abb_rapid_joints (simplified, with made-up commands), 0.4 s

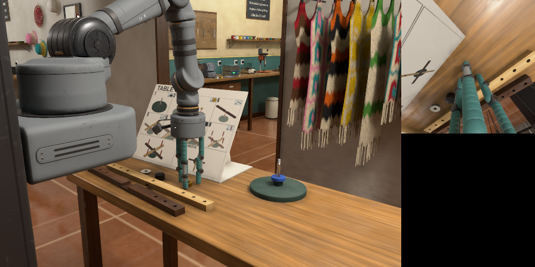R joints -49 45 56 117 -1 9 1, 481 145 19, -1 0 -100, 0 -100 0, 46. Torso joints 890. Base. Camera -197 -560 400, 70 67 -24, 69 -72 -1
MoveAbsJ [-49.5,45.0,55.6,117.1,-1.1,9.0,1.2], v10, fine, tool0;
g_MoveTo 45.7;
Set_torso [890.1];
Set_base [0.0,0.0,0.0];

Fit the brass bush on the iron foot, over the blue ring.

MoveAbsJ [-49.6,45.1,56.0,116.9,-0.7,8.4,1.1], v10, fine, tool0;
g_MoveTo 5.7;
